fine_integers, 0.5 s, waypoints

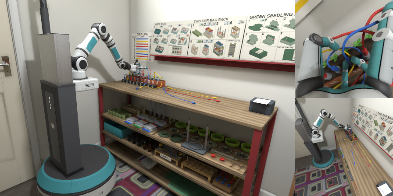R 806 87 909, 93 -15 -34, -35 -6 -93, 47, tips 0 -32 132, 112 -36 130, 14 27 131, -14 28 133, -112 -37 130. Base. Camera -622 -1312 1173, 71 65 -27, 68 -74 2
80565,8705,90901,-14678,15351,-11839,4658,0,-3201,13213,11154,-3619,13045,1370,2669,13146,-1442,2841,13279,-11218,-3663,12965,0,0,0

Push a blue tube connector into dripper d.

80640,8600,91024,-14770,15769,-11570,4833,0,-3198,13215,11279,-3650,12943,1975,2498,13317,-1927,2611,13321,-12077,-3826,11903,-1,-1,3
